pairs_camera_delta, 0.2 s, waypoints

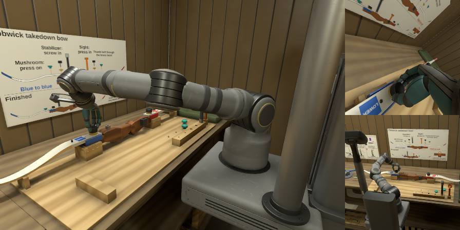R -300 45 741, -4 96 29, 15 -28 95, 24, tips 12 19 104, 20 56 105, 5 57 105. Base. Camera 388, 3 -96 -29

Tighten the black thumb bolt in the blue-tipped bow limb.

position x=+1 y=+2 z=+0 rotation rx=-0.2 ry=+16.4 rz=+4.5 grip=+1 thumb thumb_x=+1 thumb_y=-1 thumb_z=+0 index index_x=+0 index_y=+1 index_z=+0 middle middle_x=+0 middle_y=+1 middle_z=+0 | base forward=+0 left=+0 turn_left=+0.0
